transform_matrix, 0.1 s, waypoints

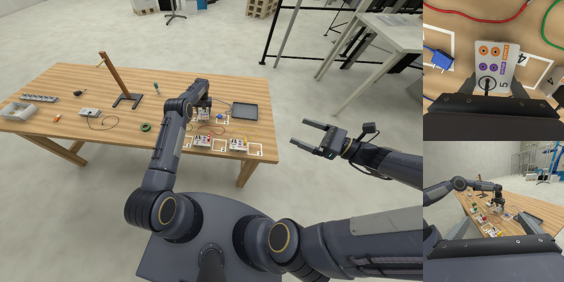R 424 -221 1114, 43 88 -17, 90 -44 -3, 110. L 706 240 820, 6 2 -100, -28 96 0, 70. Camera 42 17 1524, 53 13 -84, 24 -97 0
right matrix: 0.100 0.896 0.432 0.424 0.146 -0.443 0.885 -0.221 0.984 -0.025 -0.175 1.114; gripper: 0.110
left matrix: -0.957 -0.283 0.063 0.706 -0.283 0.959 0.018 0.240 -0.066 0.000 -0.998 0.820; gripper: 0.070

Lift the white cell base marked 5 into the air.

right matrix: 0.099 0.896 0.432 0.424 0.146 -0.443 0.885 -0.221 0.984 -0.024 -0.175 1.114
left matrix: -0.825 -0.563 0.052 0.701 -0.562 0.826 0.038 0.249 -0.064 0.002 -0.998 0.821; gripper: 0.060
